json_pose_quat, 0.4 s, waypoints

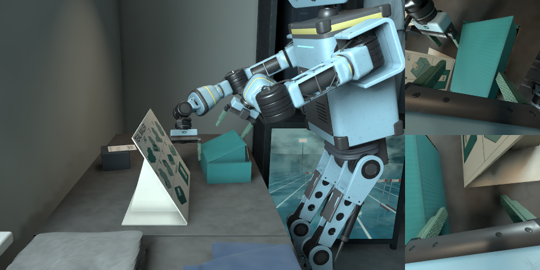R 576 -68 46, -2 52 -85, 100 5 0, 109. L 395 -35 176, 46 -23 -86, -88 -4 -47, 104. Base. Camera 640 1404 540, -9 -96 -26, -100 9 1
{"right": {"position": [0.576, -0.068, 0.046], "rotation": [0.196, -0.662, -0.698, -0.189], "gripper": 0.109}, "left": {"position": [0.395, -0.035, 0.176], "rotation": [0.086, -0.675, 0.687, -0.255], "gripper": 0.104}, "base": [0.000, 0.000, 0.000]}

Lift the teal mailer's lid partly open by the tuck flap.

{"right": {"position": [0.575, -0.067, 0.045], "gripper": 0.110}, "left": {"position": [0.403, -0.034, 0.193], "rotation": [0.088, -0.675, 0.686, -0.257]}}
